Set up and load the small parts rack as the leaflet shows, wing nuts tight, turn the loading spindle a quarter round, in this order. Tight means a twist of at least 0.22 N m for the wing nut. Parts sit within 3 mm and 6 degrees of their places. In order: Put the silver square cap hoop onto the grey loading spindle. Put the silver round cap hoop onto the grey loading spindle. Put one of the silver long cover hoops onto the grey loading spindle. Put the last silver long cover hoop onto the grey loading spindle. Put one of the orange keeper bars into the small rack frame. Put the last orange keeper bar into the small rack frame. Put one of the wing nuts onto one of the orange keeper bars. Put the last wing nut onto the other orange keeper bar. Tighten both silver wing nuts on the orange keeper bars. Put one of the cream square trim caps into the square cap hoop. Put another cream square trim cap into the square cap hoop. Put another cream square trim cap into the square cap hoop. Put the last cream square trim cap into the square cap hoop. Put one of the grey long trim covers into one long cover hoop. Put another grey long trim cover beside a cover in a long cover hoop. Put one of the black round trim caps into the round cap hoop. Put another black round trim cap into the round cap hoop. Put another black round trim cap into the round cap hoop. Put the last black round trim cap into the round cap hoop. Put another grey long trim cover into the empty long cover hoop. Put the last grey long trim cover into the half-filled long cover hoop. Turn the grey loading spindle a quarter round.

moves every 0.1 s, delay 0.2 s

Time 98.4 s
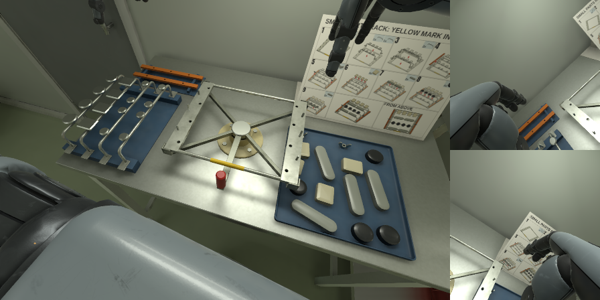C555 R547543336500600501542499591096t517487622i529606624m506607625r482607621e607520259 L446537366500600500459500409096t517513622i529394623m506393625r482393621e386550298 E524556

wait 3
Re501498500 Le500500499
hold
Re502495500 Le499499498
R500501499e502494499 Le499499497
Re502493499 Le499498497
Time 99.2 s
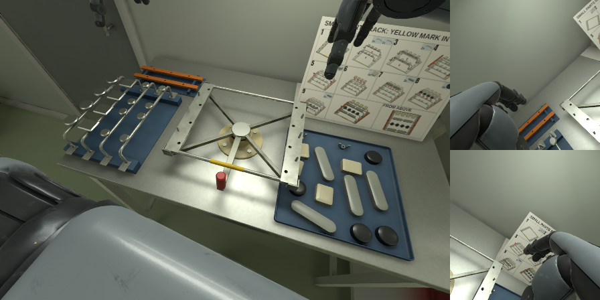C555 R547545336500600501542499591096t517487622i529606624m506607625r482607621e608521260 L446539366500600500459500409096t517513622i529394623m506393625r482393621e386551298 E524556

Re502493499 L500501499e499498497
Re502492500 Le499497496
Re503491500 Le499496495
Re503490500 Le499495495
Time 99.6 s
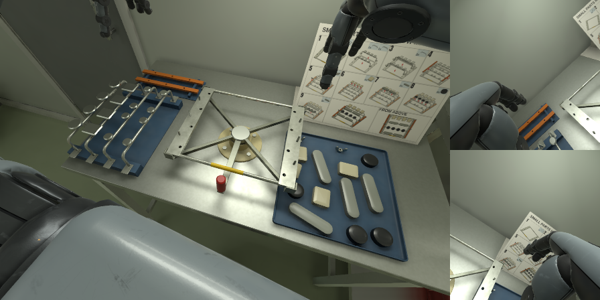C555 R547550336500600501542499591096t517487622i529606623m506607625r482607621e608523259 L446544366500600500459500409096t517513622i529394623m506393625r482393621e386555297 E524556

R500501500e503489500 Le499495494
Re503489500 Le499494493
Re503489500 Le499493492
Re502488500 Le499493492
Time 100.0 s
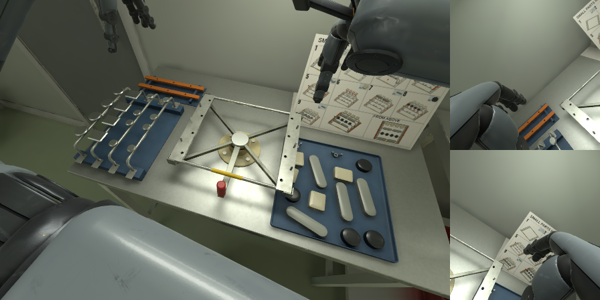C555 R547558336500600501542499591096t517487622i529606623m506607625r482607621e610527259 L445552366500600500459500409096t517513622i529394623m506393625r482393621e386561295 E524556

Re502488499 Le499492492
Re502490500 Le499492492
Re502490500 Le500492492
R500500499e502489500 Le500491491
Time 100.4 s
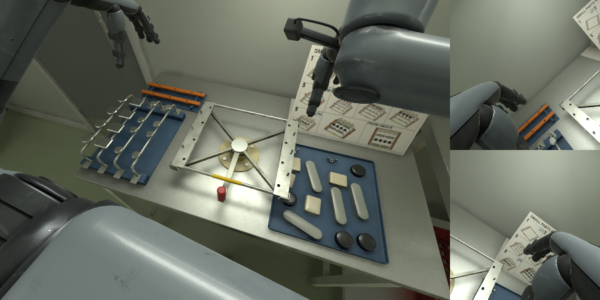C555 R547567336500600501542499591096t517487622i529606623m506607625r482607621e610530259 L446561366500600500459500409096t517513622i529394623m506393625r482393621e385567291 E524556

Re502488500 Le499489490
Re501489500 Le499489490
Re501490500 Le500489491
Re501489500 Le500489491
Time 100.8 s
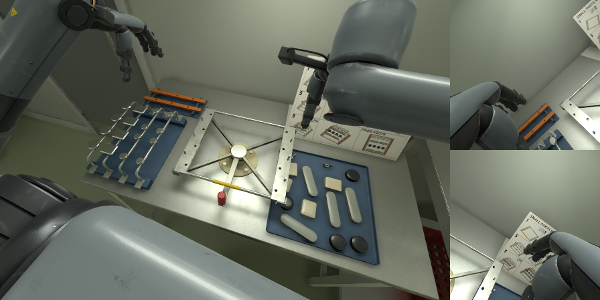C555 R547576336500600501542499591096t517487622i529606623m506607625r482607621e611535259 L445570366500600500459500409096t517513622i529394623m506393625r482393621e385572288 E524556

Re501489500 Le500488491
Re501489500 L500499500e500488491
Re501490500 Le500487491
Re500489500 Le500487490
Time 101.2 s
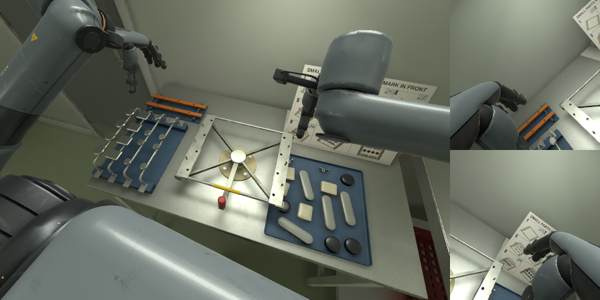C555 R547585336500600501542499591096t517487622i529606623m506607625r482607621e612539260 L445579366500600500459500409096t517513622i529394623m506393625r482393621e385575284 E524556

Re500489500 Le500486490
R500499500e500489500 Le500486490
Re500489500 Le500486491
Re500491500 Le500488493
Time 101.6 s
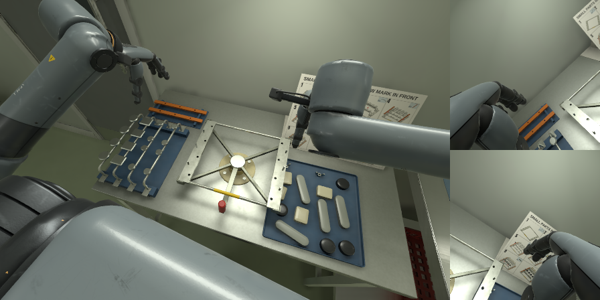C555 R547594336500600501542499591096t517487622i529606623m506607625r482607621e612543260 L445588366500600500459500409096t517513622i529394623m506393625r482393621e385579280 E524556

Re500493500 L500500499e500490494
R500500499e500494500 Le500492495
Re500495500 L501499500e500493496
R500499500 Le500494497
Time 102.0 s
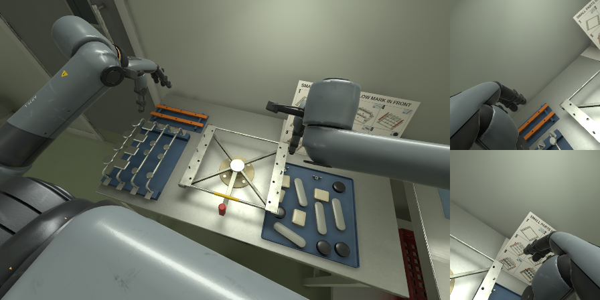C555 R547601336500600501542499591096t517487622i529606623m506607625r482607621e611546260 L445595366500600500459500409096t517513622i529394623m506393625r482393621e385580277 E524556

L500499500
R500499500e500498500 Le500497498
hold
L500499500
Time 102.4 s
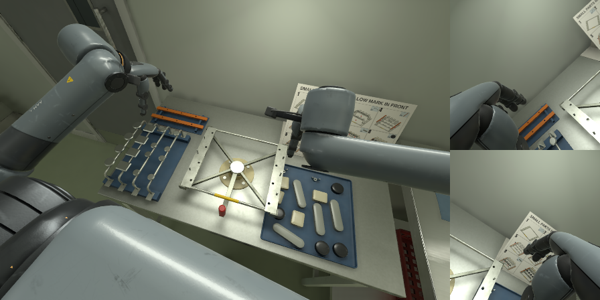C555 R547603336500600501542499591096t517487622i529606623m506607625r482607621e611547260 L446597366500600500459500409096t517513622i529394623m506393625r482393621e385580276 E524556

hold
hold
hold
hold
B500500504
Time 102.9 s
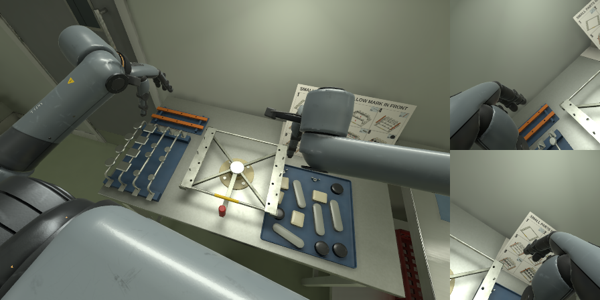C555 R547604336500600501542499591096t517487622i529606623m506607625r482607621e611548260 L446598366500600500459500409096t517513622i529394623m506393625r482393621e385581275 E524556

B500500511
B500500521
R498500500 B500500530
L498500499 B500500538
B500500545
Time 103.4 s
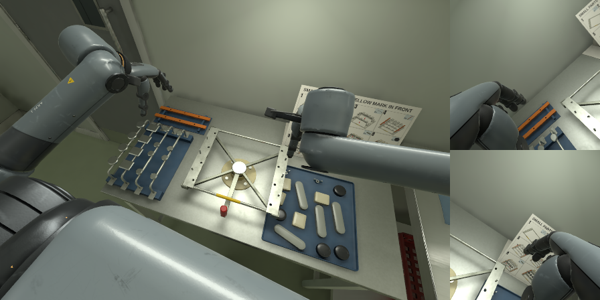C555 R547604336500600501542499591096t517487622i529606623m506607625r482607621e611547260 L445598366500600500459500409096t517513622i529394623m506393625r482393621e385581275 E524556

L498500500 B500500551
B500500558
B500500563
R499499500 B500500568
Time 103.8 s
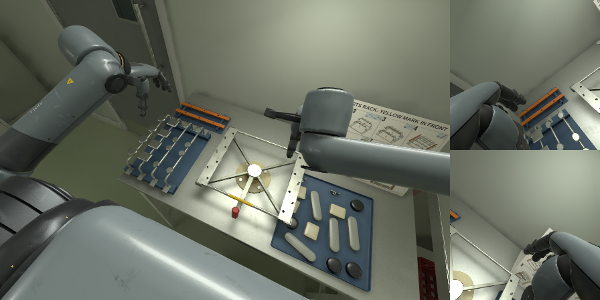C555 R547604336500600501542499591096t517487622i529606623m506607625r482607621e611548260 L445598366500600500459500409096t517513622i529394623m506393625r482393621e385581275 E524556

L499500499 B500500573
R499500500 B500500578
R499500500 B500500582
B500500583
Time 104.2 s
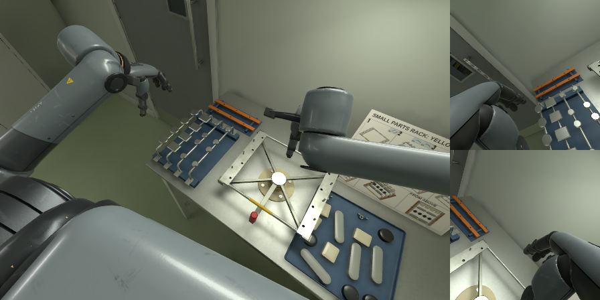C555 R547604336500600501542499591096t517487622i529606623m506607625r482607621e611548261 L445598366500600500459500409096t517513622i529394623m506393625r482393621e385581275 E524556

B500500584
L500499499 B500500584
B500500585
B500500583
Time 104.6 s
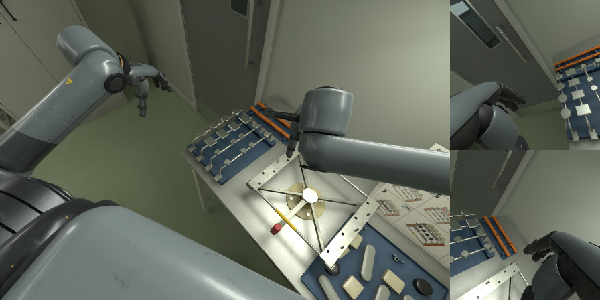C555 R547604336500600501542499591096t517487622i529606623m506607625r482607621e611548261 L445598366500600500459500409096t517513622i529394623m506393625r482393621e385581275 E524556

B500500582
B500500578
B500500574
B500500569
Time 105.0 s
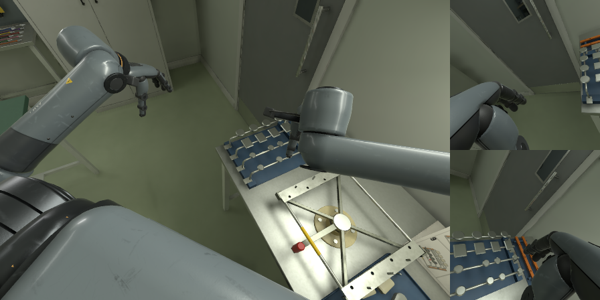C555 R547604336500600501542499591096t517487622i529606623m506607625r482607621e611548261 L445598366500600500459500409096t517513622i529394623m506393625r482393621e385581275 E524556

B500500564
B500500558
R501500499 L501500500 B500500552
B500500545
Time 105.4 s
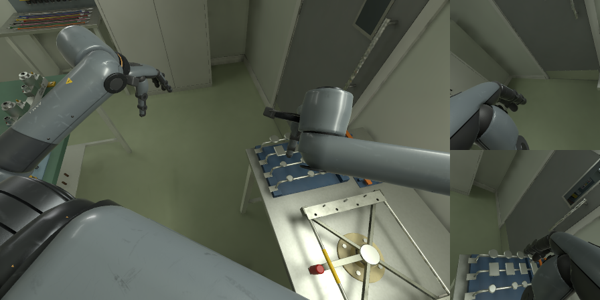C555 R547604336500600501542499591096t517487622i529606623m506607625r482607621e611548261 L445598366500600500459500409096t517513622i529394623m506393625r482393621e385581275 E524556

L501499500 B500500538
B500500530
L502499500 B500500522
R502500500 L502500500 B500500514
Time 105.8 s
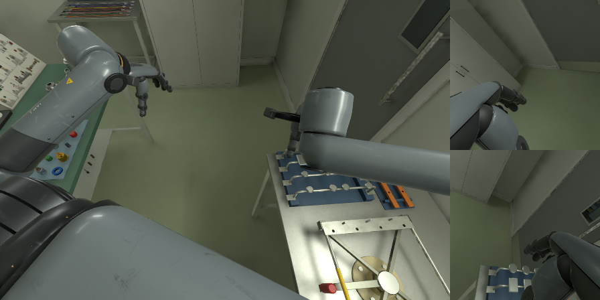C555 R547604336500600501542499591096t517487622i529606623m506607625r482607621e611548261 L445598366500600500459500409096t517513622i529394623m506393625r482393621e386581275 E524556

B501500505
R502500499 L501500500 B509500501
B524500499
B538500499
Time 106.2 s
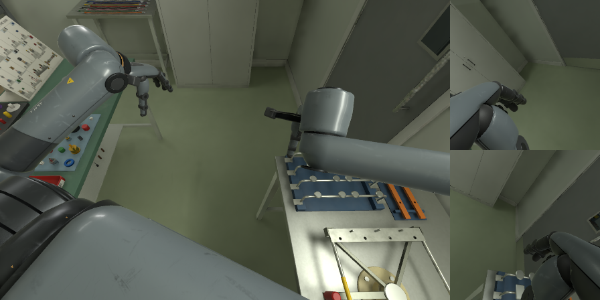C555 R547604336500600501542499591096t517487622i529606623m506607625r482607621e611548261 L446598366500600500459500409096t517513622i529394623m506393625r482393621e386581275 E524556

B547500499
L503504508499500500500 B548500500
B542500500
B528500500
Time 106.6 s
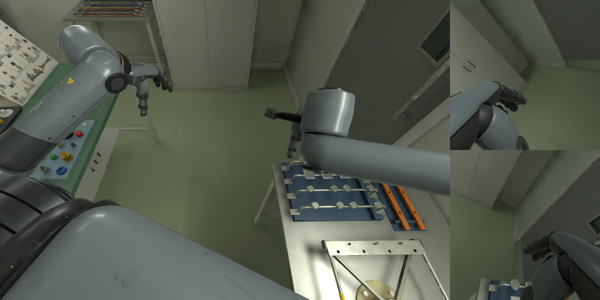C555 R547604336500600501542499591096t517487622i529606623m506607625r482607621e612548261 L446598367500600500459500409096t517513622i529394623m506393625r482393621e386581276 E524556

R496495492
B501500496
B499500488
L499497495 B499500477
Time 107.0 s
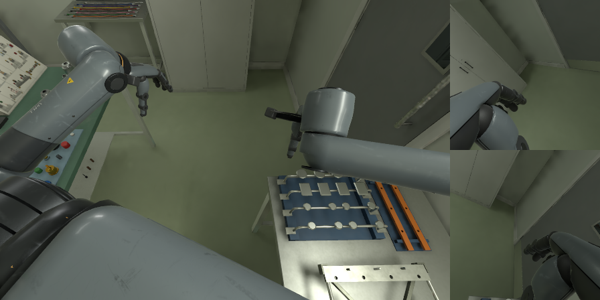C556 R547605335500600500542500591096t517487622i529606623m506607625r482607621e610547257 L445599365500600499459499409096t517513622i529394623m506393625r482393621e384581272 E524556

R503502503 B500500468
L506503507 B500500460
B501500452
L501499499 B500500445
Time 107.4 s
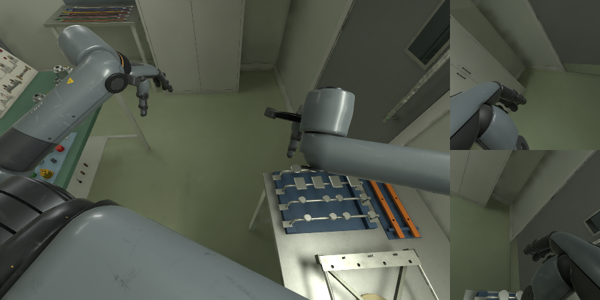C555 R547603336501600501542499591096t517487622i529606623m506607625r482607621e612548262 L446598367501600500459501409096t517513622i529394623m506393625r482393621e386581277 E524556

R500498495 B500500440
R500498496 B499500434
B500500430
L501501502 B500500425
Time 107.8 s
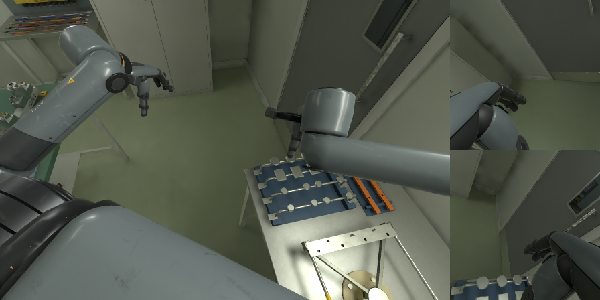C555 R547604336500600501542499591096t517487622i529606623m506607625r482607621e611548260 L446598366500600500459500409096t517513622i529394623m506393625r482393621e385581275 E524556

B500500422
R501500500 B500500418
L501498498 B500500417
B500500416
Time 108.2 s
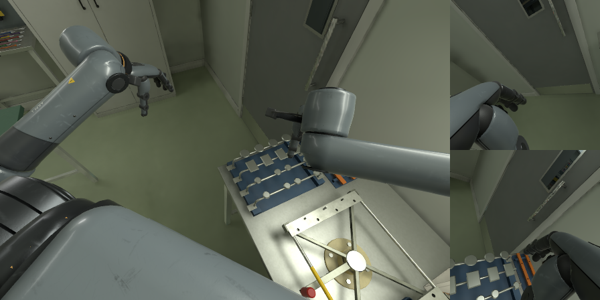C555 R547604335500600500542499591096t517487622i529606623m506607625r482607621e612548259 L446598366500600500459500409096t517513622i529394623m506393625r482393621e386581275 E524556

B500500416
B500500416
B500500418
B500500423
